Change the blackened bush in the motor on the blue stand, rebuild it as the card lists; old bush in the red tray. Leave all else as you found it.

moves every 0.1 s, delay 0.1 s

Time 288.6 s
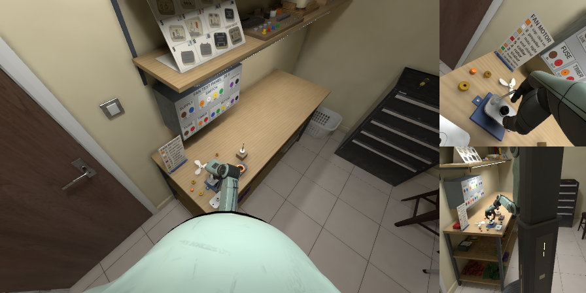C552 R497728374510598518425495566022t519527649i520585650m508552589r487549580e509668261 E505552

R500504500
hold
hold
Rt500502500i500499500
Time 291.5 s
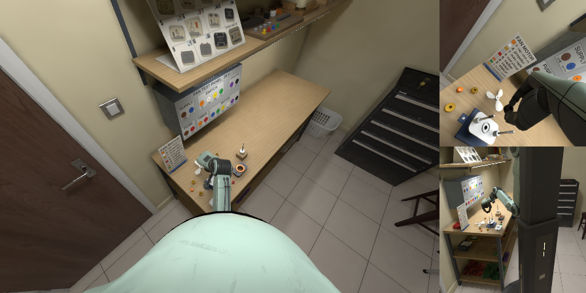C552 R484703372515595528430491570007t519538648i521573650m508554576r487551568e506669253 E505552

R455505491509506498500
R458507492508506498500
R460507492507507498500
R460508492507508498500
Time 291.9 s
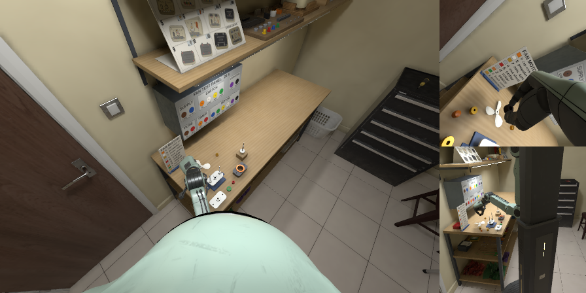C552 R465705368523590538437484576007t519538648i521573650m508554576r487551568e507669247 E505552

R460508494507508497500
R461508496506509497500
R461509498505509497500
R457511502505510496500
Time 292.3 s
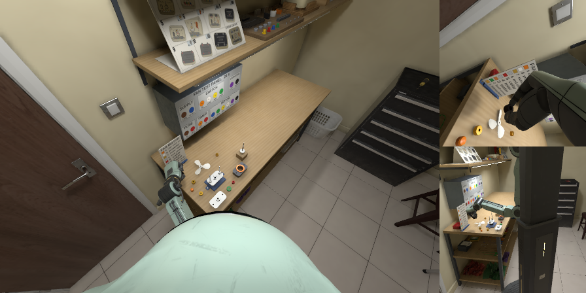C552 R447708365532584543447479582007t519538648i521573650m508554576r487551568e502669253 E505552

R455512505505511496500
R457510509504510497500
R462509512502509498500
R469508512501507499500
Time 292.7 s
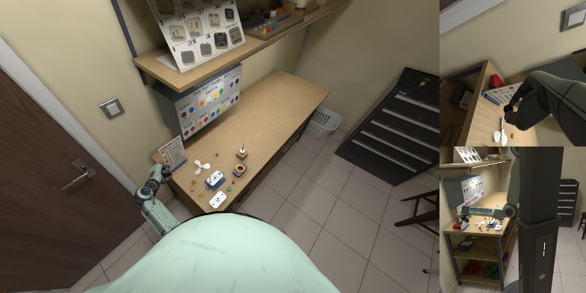C552 R429713368544579543459476588007t519538648i521573650m508554576r487551568e484664265 E505552

R477506511501505499500
R487503507500503500500
R495500503
Rt502509498i501492498
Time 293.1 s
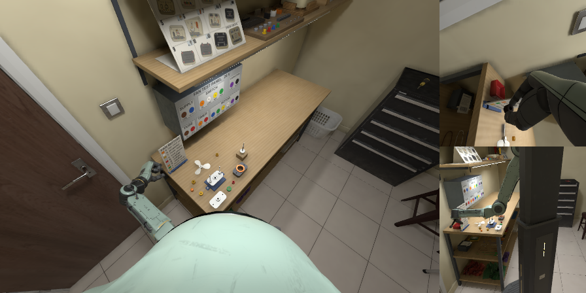C552 R420715372548578540465476590007t519538648i521573650m508554576r487551568e475660271 E505552

Rt502505499i501495499
Rt502504499i501496499m500500502r500500501
Rr500500502
Rt500505499m500499503r500499502
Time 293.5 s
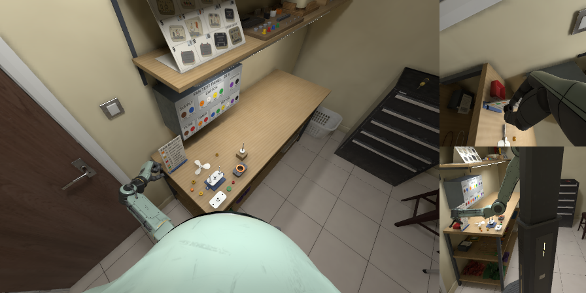C552 R420715372548578540465476590008t521537648i521574650m508554577r487551568e475661271 E505552

Rr500499502e499503500
hold
Re500507499
Re500510499
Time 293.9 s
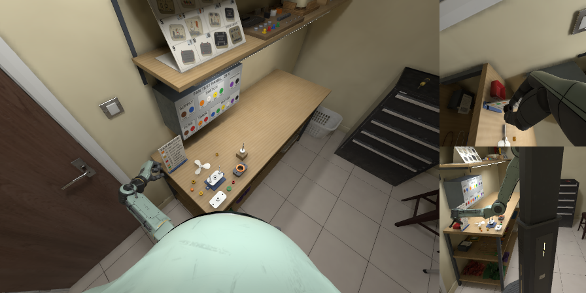C552 R420714372547578540465476590007t520537649i521574650m508553579r487550570e475661271 E505552

Re500511499
Re500511500
R500499500e500512499
Re500514500
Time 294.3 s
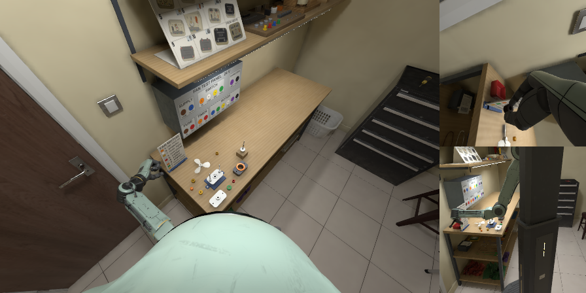C552 R420710372547579540465476590007t520537649i521574650m508553579r487550570e476662271 E505552

Re500515500
Re499516500
Re499516500
R500499500e499517500
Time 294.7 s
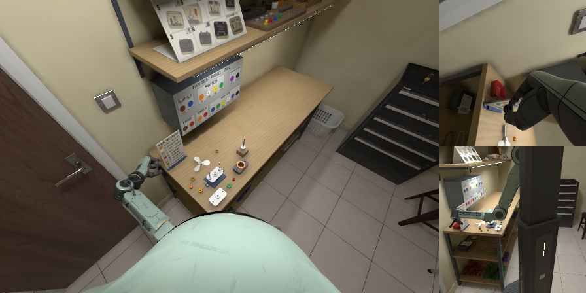C552 R420703372547579540465476590007t520537649i521574650m508553579r487550570e476662270 E505552

Re499518501
R500499500e498519501
Re498519501
Re497519501
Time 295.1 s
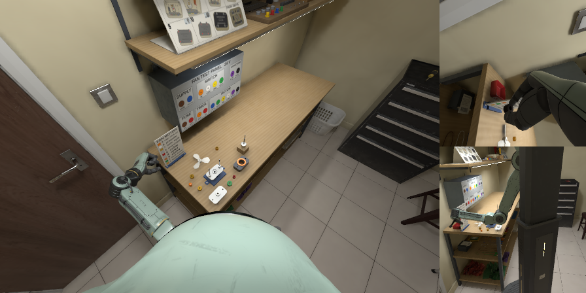C552 R420694372547579540464476590007t520537649i521574650m508553579r487550570e476662271 E505552

R500499500501501499500e497519502
Re497519502
R500500500500500500500e497519502
Re497519503
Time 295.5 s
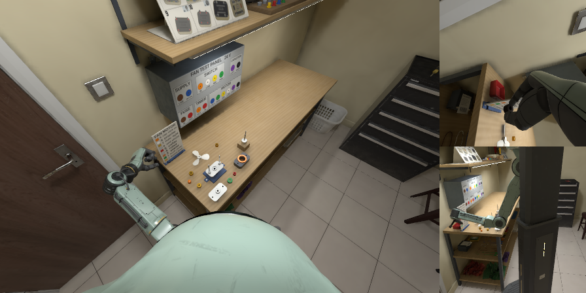C552 R420685372548578540465475590007t520537649i521574650m508553579r487550570e474662271 E505552

Re496519503
Re496518503
Re496517503
Re495517504
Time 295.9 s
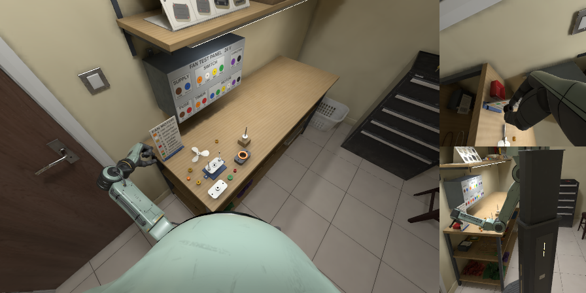C552 R420676372548578540465475590007t520537649i521574650m508553579r487550570e473661273 E505552

Re495517504
Re495517504
Re494517504
Re494517505
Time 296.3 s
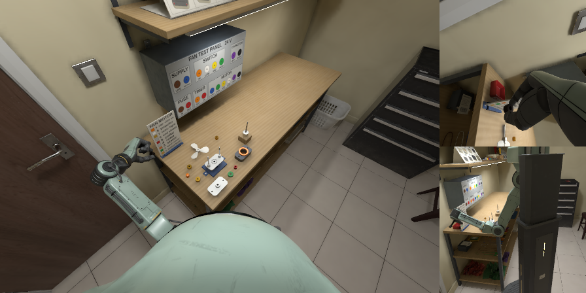C552 R420667372548578540465475590007t520537649i521574650m508553579r487550570e471659274 E505552

Re494516505
Re494515505
Re494515505
Re493515505
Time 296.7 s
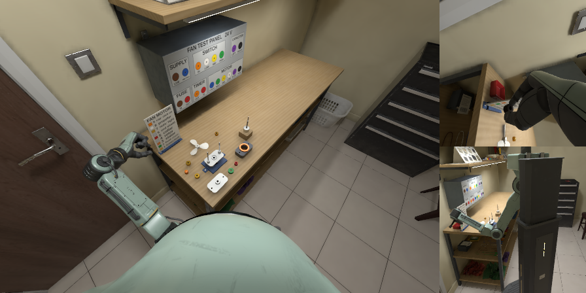C552 R420658372548578540465475590007t520537649i521574650m508553579r487550570e468658276 E505552

R500500500e493515505
Re493515506
Re492514506
Re494512505
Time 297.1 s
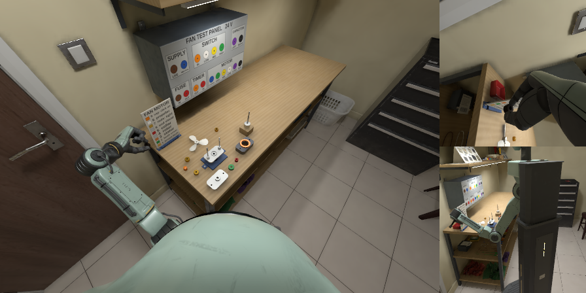C552 R420649372548578540465475590007t520537649i521574650m508553579r487550570e465655279 E505552

Re495509504
R500500500e496507503
Re496507503
Re496506503
